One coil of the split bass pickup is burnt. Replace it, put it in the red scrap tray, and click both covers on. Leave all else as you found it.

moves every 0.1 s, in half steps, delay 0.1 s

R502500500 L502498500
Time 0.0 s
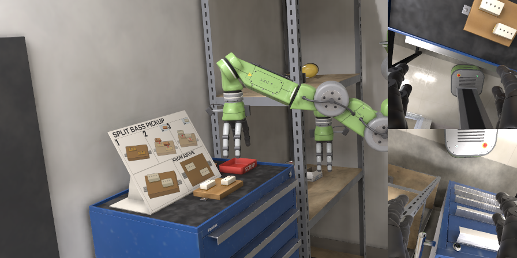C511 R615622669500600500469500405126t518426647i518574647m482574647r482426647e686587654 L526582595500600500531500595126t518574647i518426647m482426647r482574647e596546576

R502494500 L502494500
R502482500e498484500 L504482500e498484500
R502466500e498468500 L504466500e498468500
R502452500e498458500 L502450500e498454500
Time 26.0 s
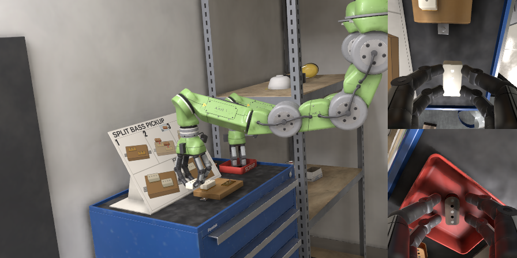C511 R534624696500600500503500400034t519476647i518526646m482526646r482474647e605574667 L490606596500600500581500441022t518519645i518481645m482481645r482519645e562557573

R502496500t500507498i500488497m500489497r500511497
R502480500t500492502i500509503m500508503r500492503
R502464498t500490503i500512504m500510504r500490503
R502452500t499483502i500519503m500517503r500483502
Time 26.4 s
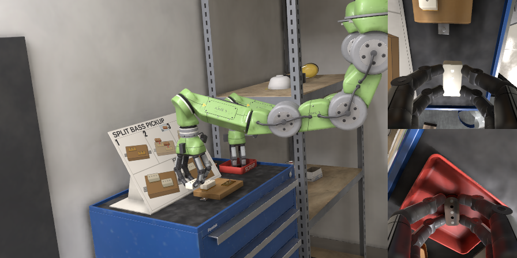C511 R534623696500600500503500400017t519483645i518516644m482517644r482483645e605574667 L490606597500600500581500441022t518519645i518481645m482481645r482519645e562557573

R498448502t500488501i500514501m500514501
R491456507t500493500i500508500m500508500r500492500
R480470515m500503499
R467486526
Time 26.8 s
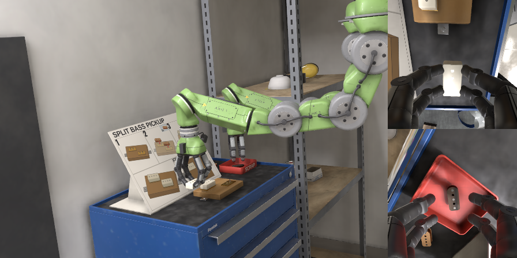C511 R533613697499600500503500400051t518467647i518533647m482533647r482467647e603569668 L490606596500600500581500441022t518519645i518481645m482481645r482519645e562557573

R452494536
R439500546
R432502553
R437502548
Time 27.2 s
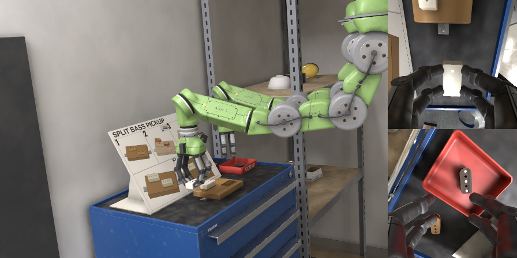C511 R523612704501600500503500400051t519467647i518534647m482533647r482467647e593563673 L490606597500600500581500441022t518519645i518481645m482481645r482519645e562557573

R446500539
R461498529502502504500
R476496521
R491498509
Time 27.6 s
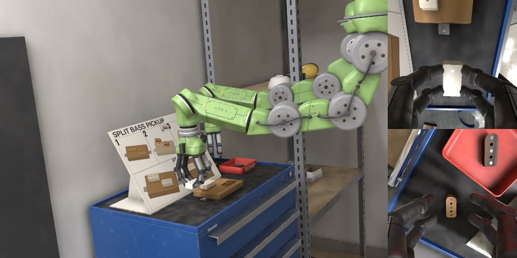C511 R511613713501600500503500400051t519467647i518534647m482533647r482467647e581554680 L490606597500600500581500441022t518519645i518481645m482481645r482519645e562558573

hold
hold
R502498498
hold
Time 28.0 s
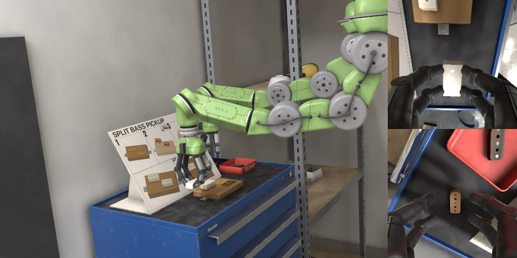C511 R509613714500600500502500400051t519467647i518534647m482533647r482467647e580553681 L490606597500600500581500441022t518519645i518481645m482481645r482519645e562557573

R502500498t500504500i500497500m500497500r500503500
R495506495500502500500t500506500i500494500m500495500r500505500
R487514492r500505500
R489526491500504500500t500504500i500495500m500495500r500505500
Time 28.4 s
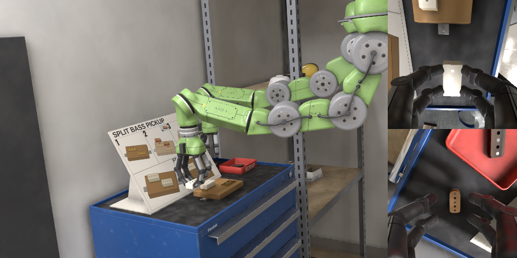C511 R508614714500600500501500400044t519471647i518530647m482531647r482469647e579552681 L490606597500600500581500441022t518519645i518481645m482481645r482519645e562557573

R493532493t500505499i500494499m500494499r500507499
R499532494500502500500t500501500i500498500m500498500r500502500
R502526498t500503500i500497500m500498500r500503500
R506524497t500502499i500497499m500498499r500503499
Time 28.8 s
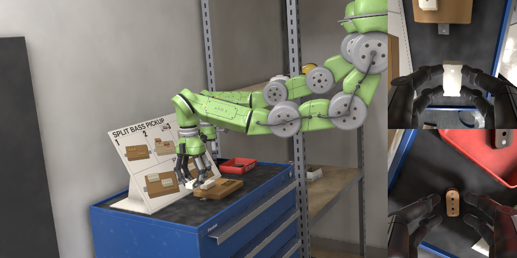C511 R506621713501600500499500400035t519475647i518525647m482526646r482475647e577551681 L490606597500600500581500441022t518519645i518481645m482481645r482519645e562557573

R506520497t500507498i500491497m500492498r500509497
R506512497t500501500i500498500m500499500r500502500
Rt500499501i500501501m500500501r500498501
hold
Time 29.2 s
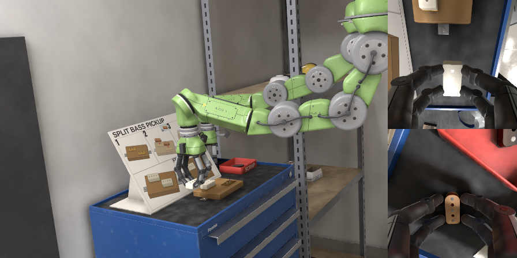C511 R506625713500600500499500400026t519479646i518521646m482522645r482480645e577552681 L490606597500600500581500441022t518519645i518481645m482481645r482519645e562557573

Rt500502501i500499501m500499501r500501501
Rt500505500i500495500m500493500r500505500
Rt500506500
Rt500506500i500494500m500495500r500506500
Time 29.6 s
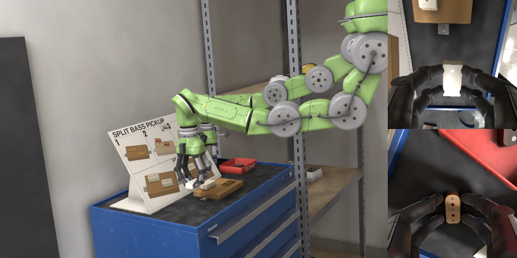C511 R506625713500600500499500400024t519480647i518520647m482520647r482480647e577552681 L490606597500600500581500441022t518519645i518481645m482481645r482519645e562557573

R504498498t500505500i500495500m500495500r500505500
Rt500503499i500496499m500496499r500504499
Rt500508496i500488495m500489496r500510496
Rt500512494i500482492m500483493r500516493
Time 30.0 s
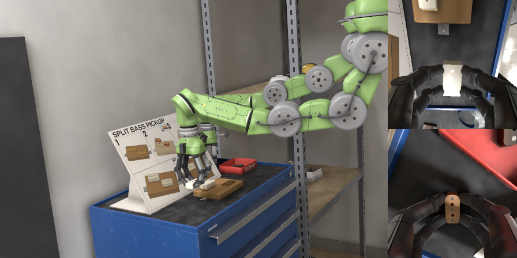C511 R506625713500600500499500400018t519484647i518517647m482517647r482483647e577552681 L490606597500600500581500441022t518519645i518481645m482481645r482519645e562557573

Rt500509496i500487494m500488495r500512495
Rt500510496i500486494m500487495r500513495
Ri500485494
hold
Rm500487494
hold
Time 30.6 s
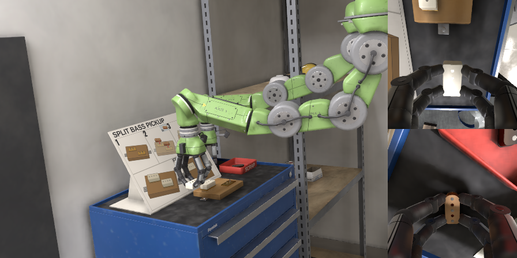C511 R506625713500600500499500400015t519485646i518516646m482515646r482484646e577552681 L490606597500600500581500441022t518519645i518481645m482481645r482519645e562557573

hold
R506496497
hold
R506496497
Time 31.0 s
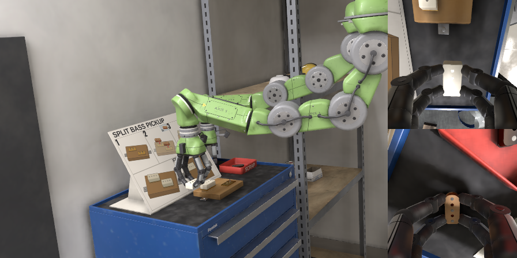C511 R506625713500600500499500400015t519485646i518516646m482515645r482484646e577552681 L490606597500600500581500441022t518519645i518481645m482481645r482519645e562557573

hold
hold
R506478497
R506456497 Lt500476489r500461477
R505440495t500511496i500484494m500486495r500515494
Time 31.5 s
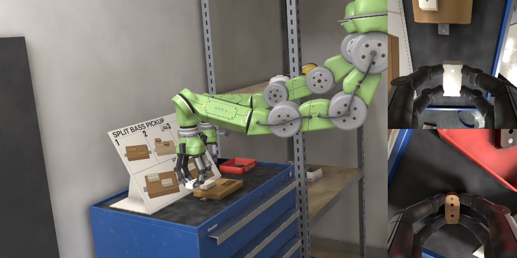C511 R506622713500600500499500400015t519485646i518516646m482515645r482484646e577552681 L490606597500600500581500441022t518519645i518481645m482481645r482519645e562557573

R509436491t500513495i500482493m500484494r500517493
R516444482t500514494i500480491m500481492r500519491
R525460471t499515493i500478490m500480491r500520491
R539480455
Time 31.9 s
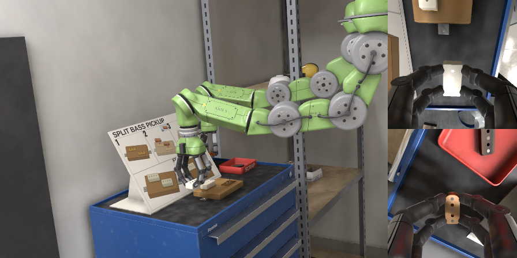C511 R508610711499600500499500400015t519485646i518516646m482515646r482485646e579552679 L490606597500600500581500441022t518519645i518481645m482481645r482519645e562557573

R551490437
R555498423
R552498411
R541500402
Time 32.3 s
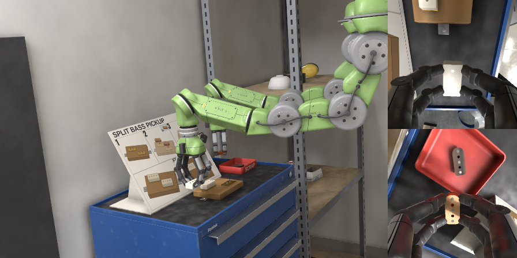C511 R518609697499600501499501400015t518485646i518516646m482515646r482485646e589561672 L490606597500600500581500441022t518519645i518481645m482481645r482519645e562557573

R526500396498496496500
R513500394498474496500
R505500391500450498500
R499500391500436498500
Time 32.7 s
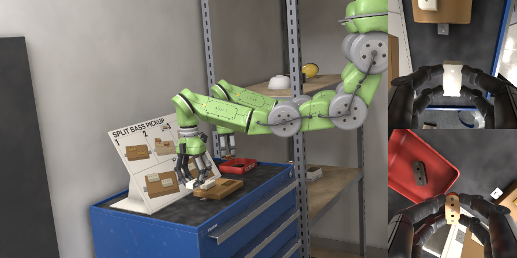C511 R523608679500600500507500400015t518485646i518516646m482515646r482485646e596566661 L490606596500600500581500441022t518519645i518481645m482481645r482519645e562557573

R495500392498432498500t500509496i500485494m500487495r500513495
R493500394498432500500t500511496i500483493m500485494r500515494
R492500398498432500500t500513495i500480492m500482493r500517493
R493498410500440500500t500515493i500478490m500480491r500519491
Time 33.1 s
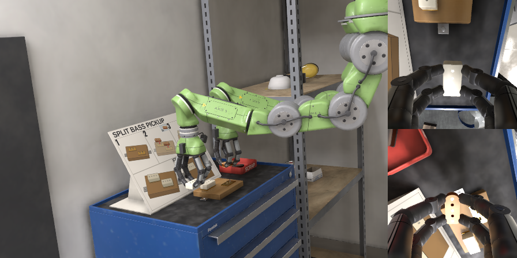C511 R521609653500600500557500418015t519485646i518516646m482515646r482485646e596565652 L490606596500600500581500441022t518519645i518481645m482481645r482519645e562557573

R493498422500450500500
R495508442498466500500e493484479 Le496500500
R497518462498480500500t500510496i500485494m500487495r500512495
R502526482498490500500t500511496i500483493m500485494r500515494
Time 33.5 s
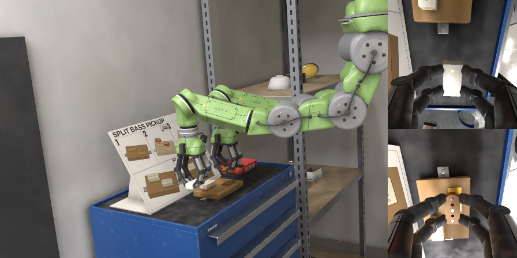C511 R519610638501600501581500441015t519485646i518516646m482515646r482485645e595563646 L490606596500600500581500441022t518519645i518481645m482481645r482519645e562558573

R503528496t500513495i500480492m500482493r500517493
R504516500t499510496i500485494m500487495r500513495
hold
R502500500
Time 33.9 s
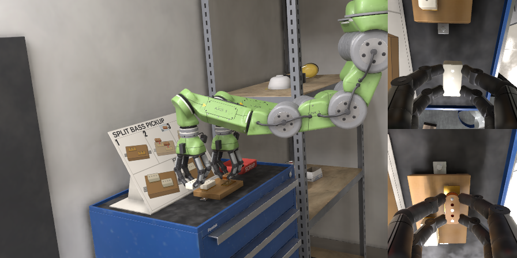C511 R519615637501600500582499443015t519485646i518516646m482515646r482485646e595564645 L490606596500600500581500441022t518519645i518481645m482481645r482519645e562558573

Rt500510496
hold
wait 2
R502498504
hold
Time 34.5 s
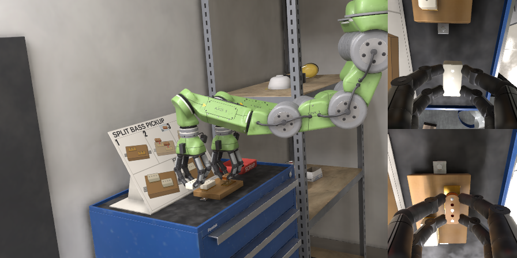C511 R519615637501600500582499443015t519485646i518516646m482515646r482485646e595565645 L490606596500600500581500441022t518519645i518481645m482481645r482519645e562558573

hold
hold
R502502502500502502500
R504506502
R504508502
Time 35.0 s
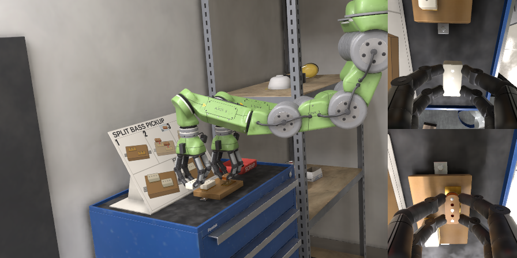C511 R519615637500600500582500442015t519485646i518516646m482515646r482485646e595565645 L490606596500600500581500441022t518519645i518481645m482481645r482519645e562558573

R504508500
R502508500
R502510500
R502512502
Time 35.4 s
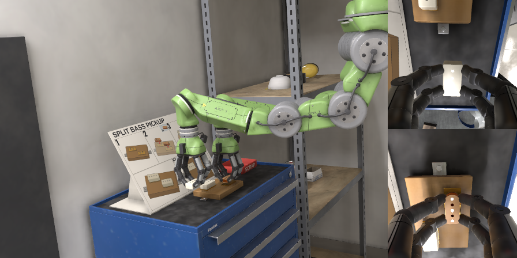C511 R519618637500600500582500442015t519485646i518516646m482515646r482485646e596566645 L490606596500600500581500441022t518519645i518481645m482481645r482519645e562558573

R502512502
hold
R502502500t500511496i500483493m500486494
Rt500513495i500481492m500483493r500516494
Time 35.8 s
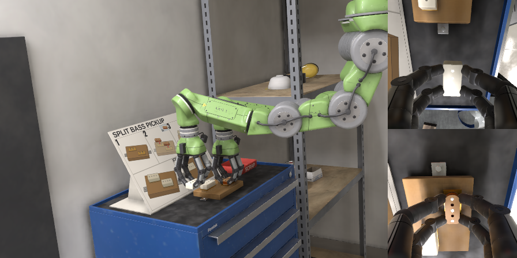C511 R519619637500600500582500442015t519485646i518516646m482515646r482485646e596567645 L490606596500600500581500441022t518519645i518481645m482481645r482519645e562558573

Rt500514494i500479491m500481492r500518493
R502498500t499515493i500478490m500480491r500519492
hold
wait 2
Rt500512495i500481492m500483493r500516494
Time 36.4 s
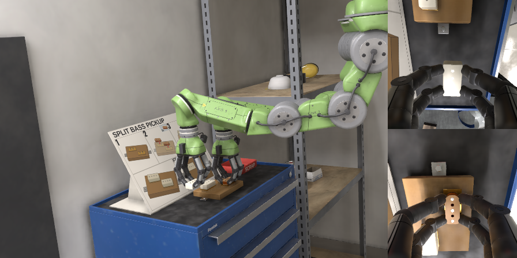C511 R519619637500600500582500442015t518485646i518516646m482515646r482485646e596567645 L490606596500600500581500441022t518519645i518481645m482481645r482519645e562558573

Rt500505498i500492497m500493497r500507497
Rt500499500i500501500m500501500r500499500
R502500502t500499500
Rt500498500i500502500m500502500r500499500
Rt500498500i500502500m500502500r500498500
Rt500495500i500504500m500504500r500495500
Rt500495500i500505500m500506500r500494500
hold
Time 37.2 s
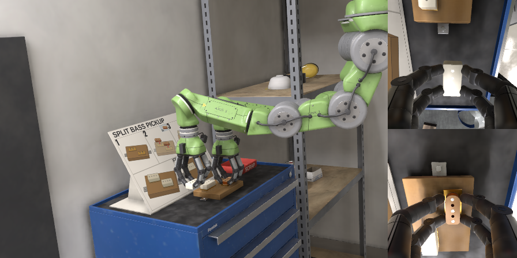C511 R519619637500600500582500442021t519482646i518519646m482518646r482482646e596567645 L490606596500600500581500441022t518519645i518481645m482481645r482519645e562558573

Rt500497500
R502496500
R504484500
R504466500t500497501i500503501m500502501r500497501
